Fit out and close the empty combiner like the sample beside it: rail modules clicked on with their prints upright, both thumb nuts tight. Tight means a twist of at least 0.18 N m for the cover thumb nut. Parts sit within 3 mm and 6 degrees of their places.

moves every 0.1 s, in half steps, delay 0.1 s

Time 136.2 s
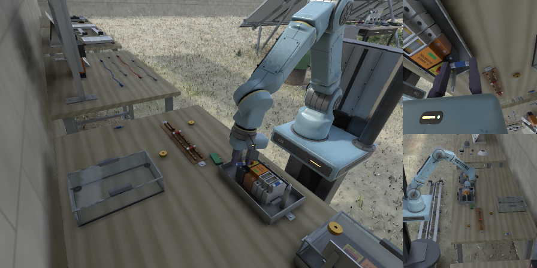C534 R534607367492599491407489464037e587508417

R578500465511474492500
R565504471509480491500
R543512482507486493500
R522520489
R508514497
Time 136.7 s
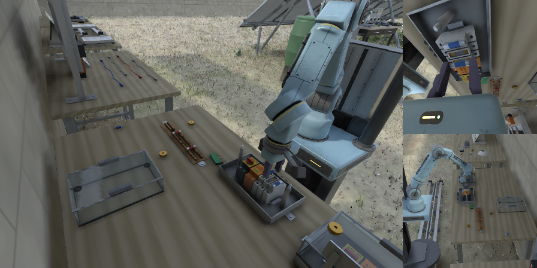C534 R552610360499600500415499447037e591509412

R502504500500498500500
R500500500
hold
hold
hold
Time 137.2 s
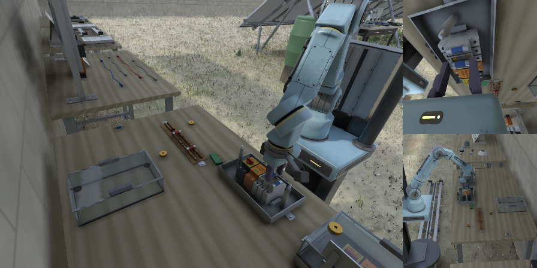C534 R552610360499600500416499446037e591509411

hold
R500504500500502500500
R500508500500504498500
R500510498
R500510498500502498500
R502512498
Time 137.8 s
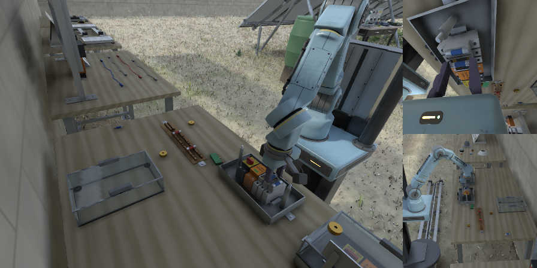C534 R552612359501600500415501448037e590510410

R500512500
R500512500
R500510500
R500500500
hold
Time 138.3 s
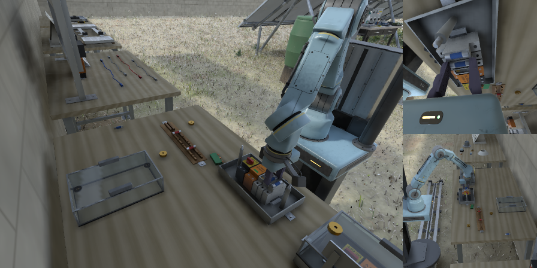C534 R552614359501600500414501448037e589511410

hold
hold
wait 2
R500500500500500500510
hold
hold
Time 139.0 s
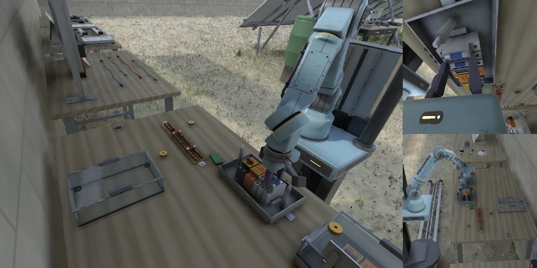C534 R552614359501600500414501448047e589511410

hold
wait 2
R498494500
R496486497
R496480497
R496476499500502500473
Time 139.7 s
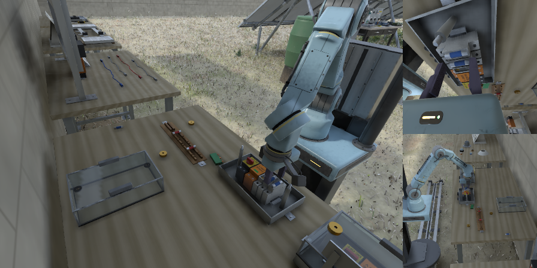C534 R552612359501600500414501448047e590510410

R481472507500506502500
R459476516497510506500
R427490528495518509500
R401502538492526513500
R387512542490530513500
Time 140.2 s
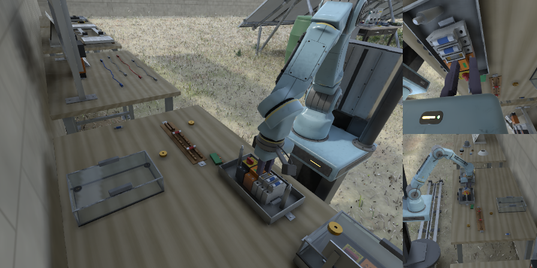C534 R540607363496600498410495458020e587509414

R386512544488530512500
R390510545488530514500
R392510549488530514500
R392512551486530514500
R393512557486530514500
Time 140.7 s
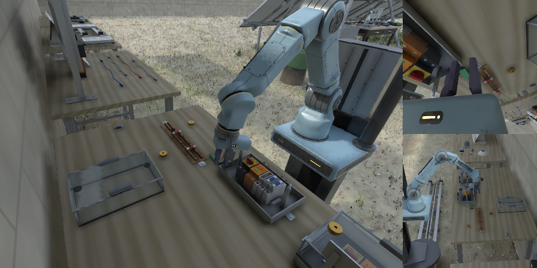C534 R510610375482598490403480486020e575515418

R396510560486530514500
R398510560486530514500e448526535
R400510564486530514500
R401510568484530514500
R403510569482530514500
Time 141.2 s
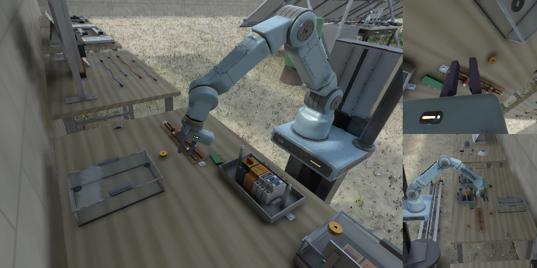C534 R479613393465592484407468520020e561522426

R405510569482528514500
R407510571482528514500
R406512573480528515500
R408512574478528515500
R412510576474528512500
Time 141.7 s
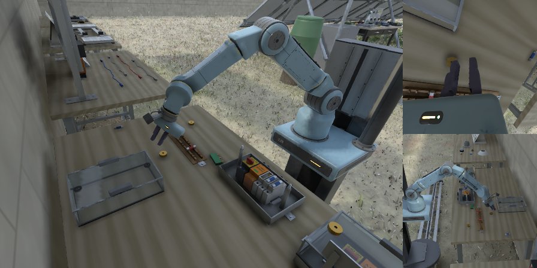C534 R453616413449583479421464549020e548533439

R416508575472528510500
R416510577470526510500
R417512581468526510500
R423512582464526509500
R430508579462524509500
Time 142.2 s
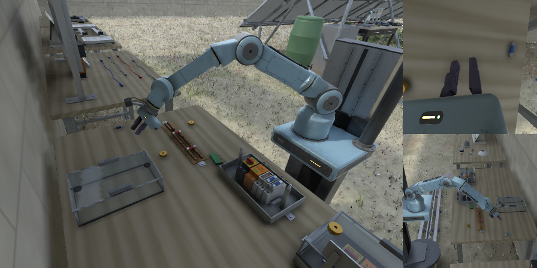C534 R433618431438573473437474574020e537548458

R434510575463520507500
R446508563469516504500
R458508552473514502500e483568544
R468506540479510503500
R477504531486506502500
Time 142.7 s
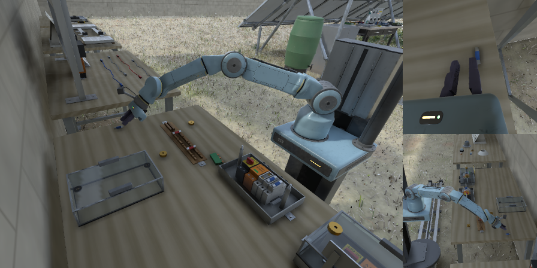C534 R418621449430562464452496588020e532567472

R486500512492504501500
R495502503
hold
hold
hold
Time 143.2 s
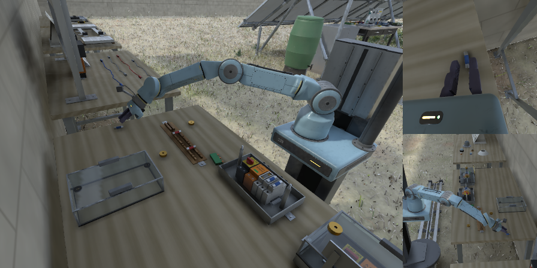C534 R416621452429559463454500589020e531570473

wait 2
R501512496
R501526492500502502500
R499530492
R501524494
R501518496
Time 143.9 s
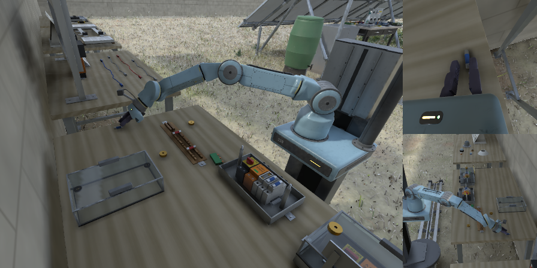C534 R416627450428559463455500589020e531572473

R500512498
R500506500
hold
hold
R500500500500502500486
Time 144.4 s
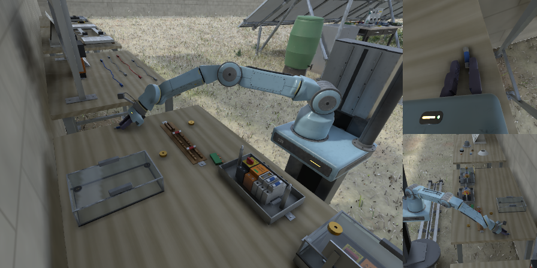C534 R416628450428559463455500589020e531573473

hold
hold
hold
hold
hold
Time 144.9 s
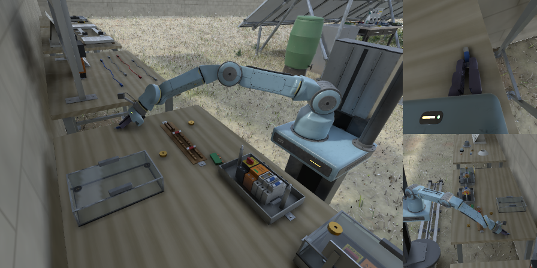C534 R416628450428559464455500590009e531573473

hold
hold
R500490500
R504480501500498500500
R518468499502496500500
R538466500502492498500
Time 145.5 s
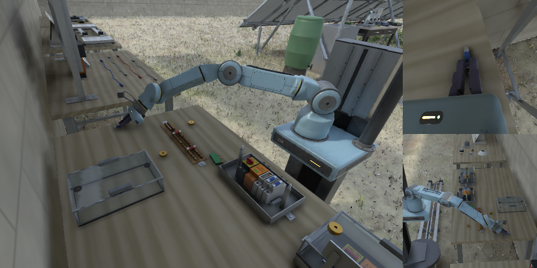C534 R417625450428559463455500589009e532568474

R563470499500488498500
R583480498500484498500
R595486498501482496500
R608490495501480496500
R622492496502476498500
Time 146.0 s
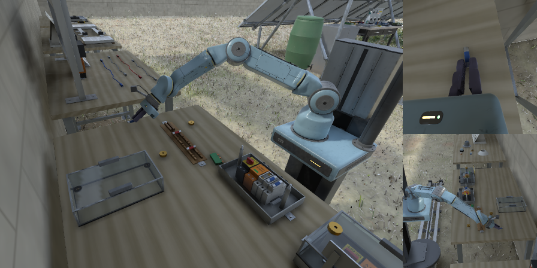C534 R437620450434561456444500583009e542549492

R626492496500474498500
R626496496498474498500
R628498498498476500500
R626500498498476502500
R622506498498476502500
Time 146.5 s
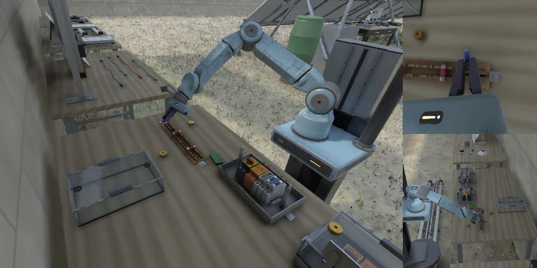C534 R470618450445561442427500569009e559542516

R611512498498478502500
R591522499498482502500
R567530500498486502500
R545534498498492500500
R524526500498496500500
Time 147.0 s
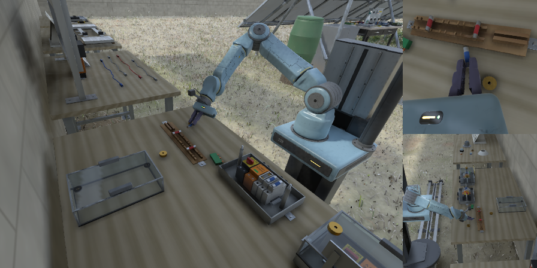C534 R496625450455559433417500556009e569548530

R510514499
hold
hold
hold
R498502500
R500506500
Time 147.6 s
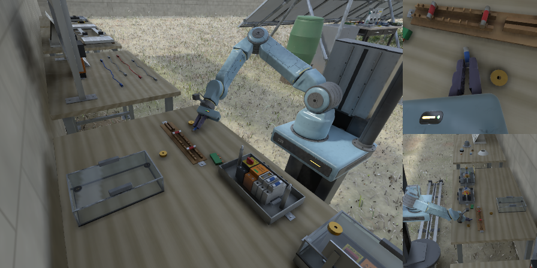C534 R497627450455559432417500555009e569550531

R500508500
R500508502
R500510500
R500510500
R500508500
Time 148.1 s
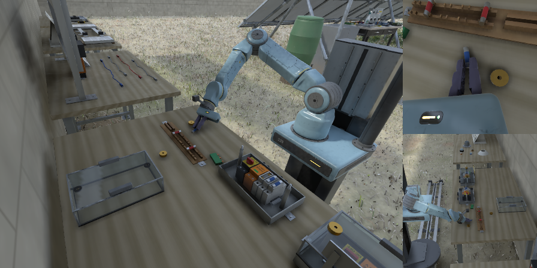C534 R497629450455559432417500555009e568552532

R500508500
R500510500
R500500500
hold
hold
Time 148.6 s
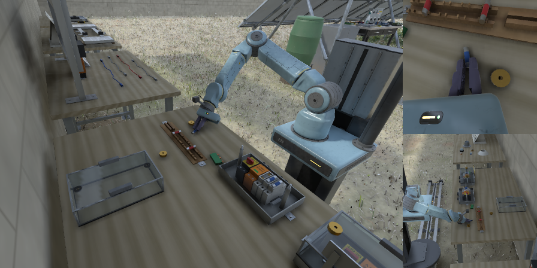C534 R497629450455558432417500555009e568553532

hold
hold
hold
R500500500500500500511
hold
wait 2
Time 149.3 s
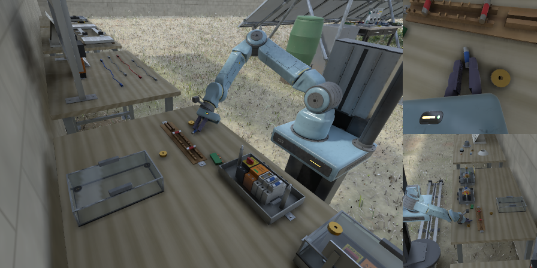C534 R497630450455559432417500555020e568552532

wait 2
R498494502
R495486503
R496482501
R498480500502498500528
R498474498512494504500
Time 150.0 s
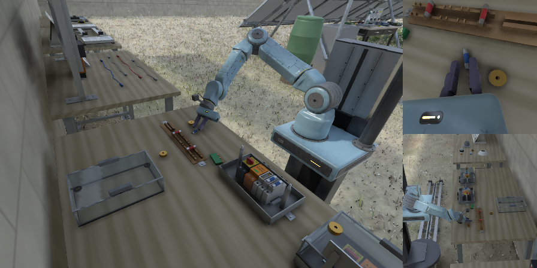C534 R496627450455559432416500555020e568549531

R499470496525488510500
R499482492544478517500
R497492492562466521500
R496498489568460522500
R493500491566456520500
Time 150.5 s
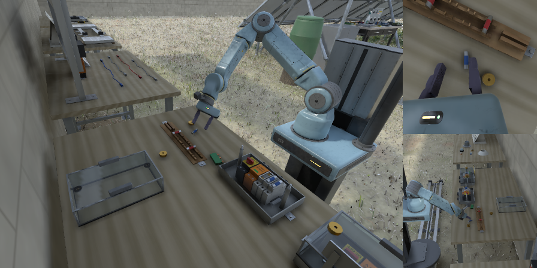C534 R496622448459577451409467526048e566525506

R495500493565454513500e487434357
R495500491563452509500
R495502491564450507500e493466370
R496502489562450503500e495480380
R497504495561448499500e494490386
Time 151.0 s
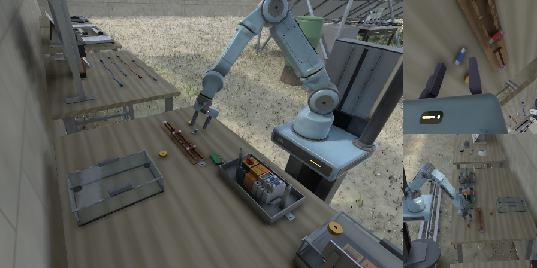C534 R494622446465592483415461463048e564513472

R495502491559446495500
R497504493554450490500
R497504495544460490500
R497502495534468491500
R499502496525476492500
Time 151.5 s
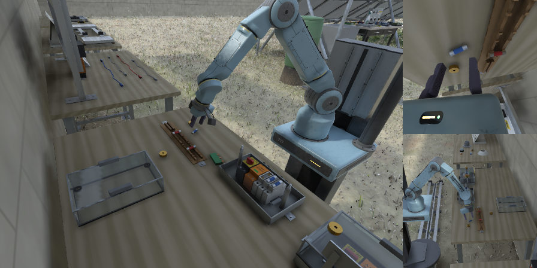C534 R493621445472595511438490423048e562514451

R498502498515484494500
hold
hold
hold
hold
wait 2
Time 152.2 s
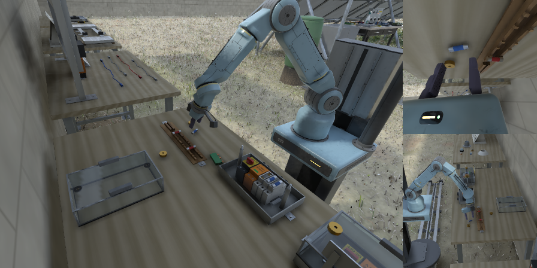C534 R493622444474595517445500416048e562514449

hold
R503514496500500498500
R503528494
R501532494
R503526496
R502520498
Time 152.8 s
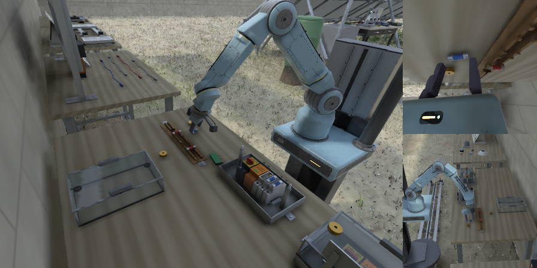C534 R494628443474595517445500416048e559517447

R502514502
hold
hold
R500500498500502500482
hold
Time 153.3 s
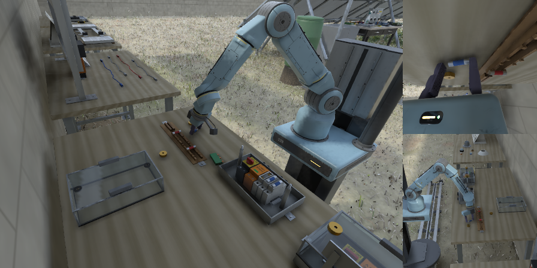C534 R494629443474595517444500417042e558518446

R500500500
hold
hold
hold
R500500500500500500490
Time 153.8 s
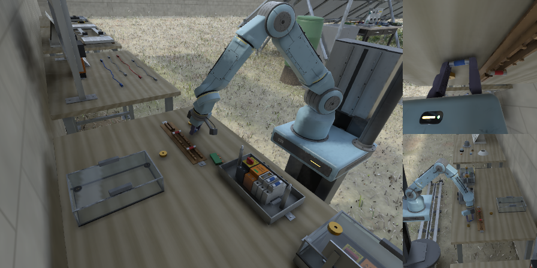C534 R494629443474595517444500417037e558518446

hold
hold
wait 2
R500490500
R502478498
R507462491
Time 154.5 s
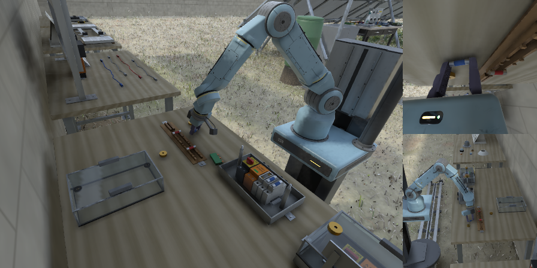C534 R494627443474595517444500417037e560517447

R515450478498502498500e529472510
R531434454497506495500e542462504
R544426434495510495500
R554426419493512495500
R557434415491512493500
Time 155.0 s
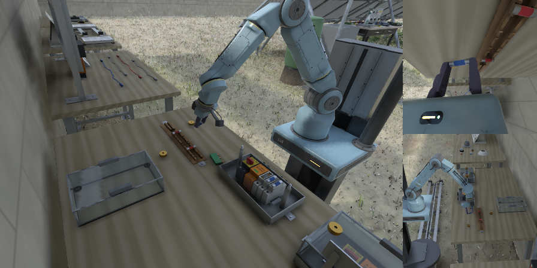C534 R504610429479597515439499421037e572507446

R560446410491514493500
R564460404491514493500
R567474403491514493500
R567482403491516493500
R565492402493516491500e516498470
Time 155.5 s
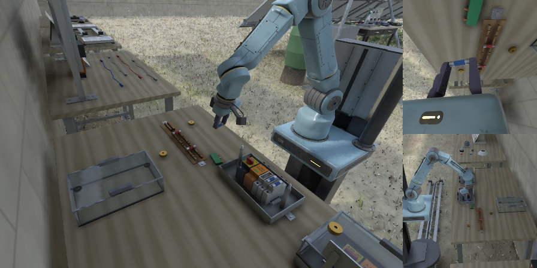C534 R521600404487599509429497430037e583502438

R570498397491514491500e511502467
R567502401491514491500e511506465
R567504401491514491500e510508461
R564510404493514491500e506512458
R559518412493514493500e502514458
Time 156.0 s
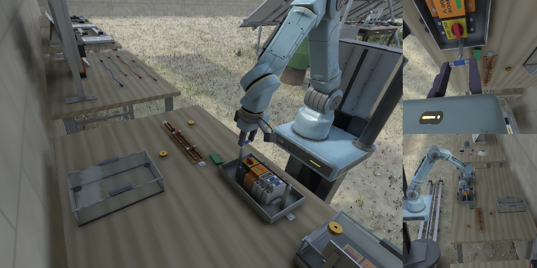C534 R540600377496600503420499441037e585504428

R551530427495512493500
R536536445495508495500
R523536467496504497500
R512532484498502498500
R503518494
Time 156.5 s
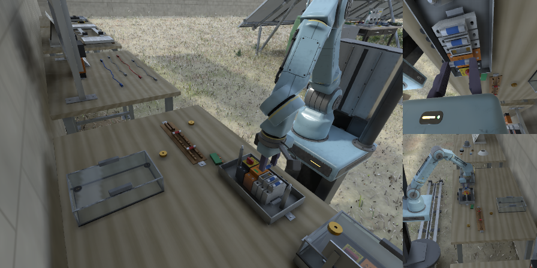C534 R549608365500600500416500446037e584508419

R500506500
hold
hold
R498500500
hold
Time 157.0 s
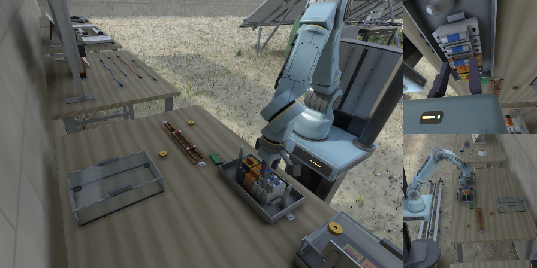C534 R549610364500600500416500446037e584509419

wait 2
R500502500
R498506500500502498500
R498510502
R498510502502502498500
R498510502
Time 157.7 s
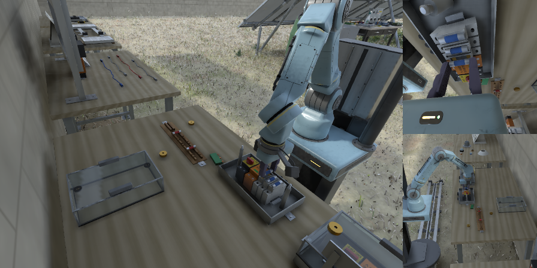C534 R549611365501600501415502447037e583510418

R498510500500500498500
R500512500
R500512500
R500512500
R500500500
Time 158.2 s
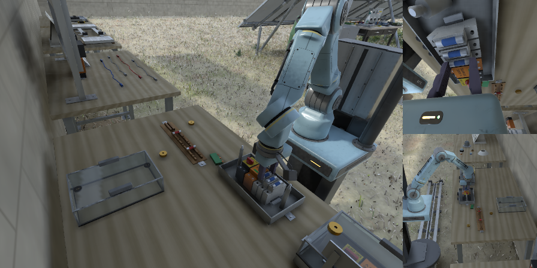C534 R549614364502600501415502447037e581511417

hold
hold
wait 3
R500500500500500500510
hold
hold
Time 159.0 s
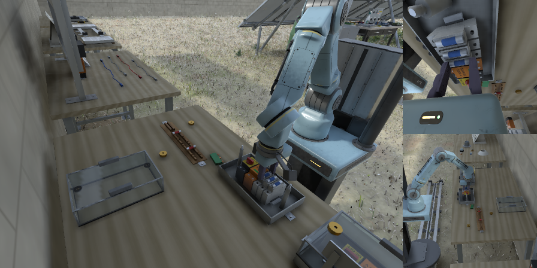C534 R549614364502600501415502447042e581511417

hold
hold
hold
R498494500
R494486497
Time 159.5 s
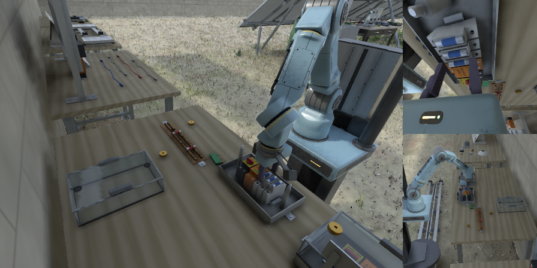C534 R549614364502600501415503447047e582511417

R496480497
R498474500500498500521
R491466505500492502500
R482458514498482502500
R466466525496464497500
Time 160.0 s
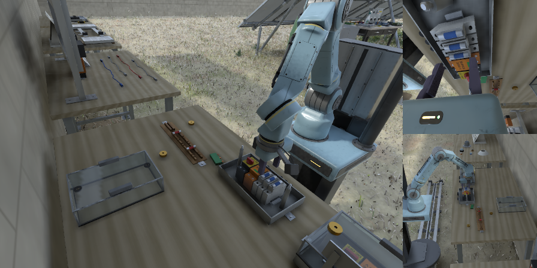C534 R546605365502600500419502442068e583508421

R452476537495448491500
R445490545498442486500
R445496547501440482500
R447502543499440478500
R449506543498440473500
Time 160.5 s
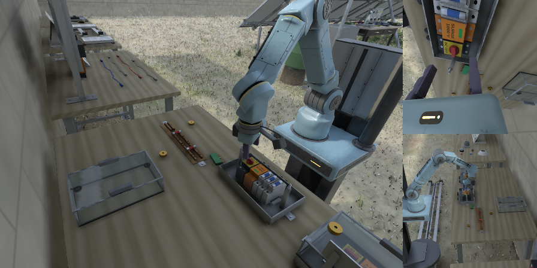C534 R534602375513599502454508412068e571512430

R451512545498442471500
R453520542496448469500e431560518
R458530538497452465500e428572512
R462538537498456461500
R469542530498462459500
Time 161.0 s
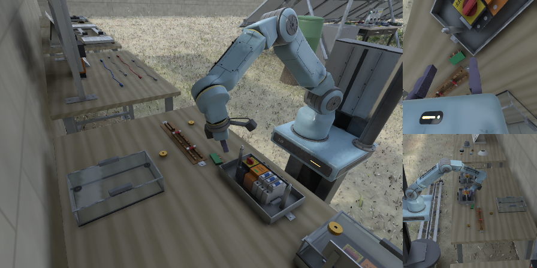C534 R521607386539591512505511401068e552529434

R474546528498468459500
R478542523497476465500
R483534518498480471500
R488524514497486477500
R490518511498490484500
